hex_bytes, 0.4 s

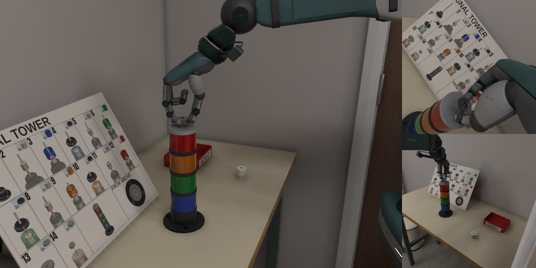R -38 252 805, 0 100 0, -100 0 6, 10, tips 15 29 124, 15 65 126, 6 44 69. Camera 506, 0 34 94, 100 0 0

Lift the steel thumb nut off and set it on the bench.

8008047BC800800800FFF8008008008008008008028027CA
